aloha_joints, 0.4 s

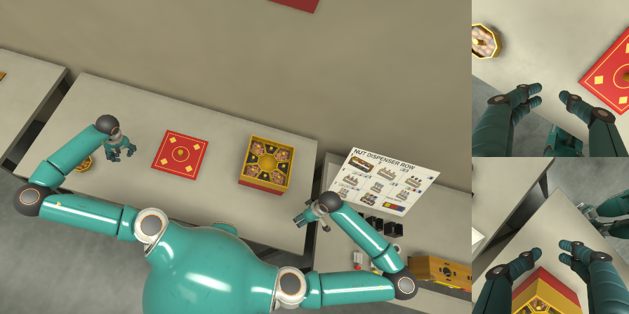R joints 101 94 -68 134 108 -88 -80, 345 -264 155, -1 0 -100, -82 58 1, 26, tips 0 -22 146, 12 21 147, -12 21 147. L joints 112 131 -95 121 -76 87 -36, 288 508 146, -1 1 -100, 67 -74 -1, 26, tips 0 22 146, 12 -21 146, -12 -21 147. Torso joints 439. Base. Camera -43 37 1208, 44 4 -89, 37 -92 14
[1.946, 2.278, -1.652, 2.105, -1.334, 1.515, -0.627, 0.21, 0.000, 0.022, 0.146, 0.012, -0.021, 0.146, -0.012, -0.021, 0.147, 1.764, 1.639, -1.180, 2.342, 1.886, -1.534, -1.403, 0.21, 0.000, -0.022, 0.146, 0.012, 0.021, 0.147, -0.012, 0.021, 0.147, 0.439, 0.000, 0.000, 0.000]

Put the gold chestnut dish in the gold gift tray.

[1.964, 2.362, -1.752, 1.882, -1.373, 1.515, -0.941, 0.20, 0.000, 0.022, 0.145, 0.012, -0.021, 0.147, -0.012, -0.020, 0.146, 1.765, 1.639, -1.180, 2.342, 1.886, -1.536, -1.402, 0.21, 0.000, -0.022, 0.146, 0.012, 0.021, 0.147, -0.012, 0.021, 0.147, 0.439, 0.000, 0.000, 0.000]
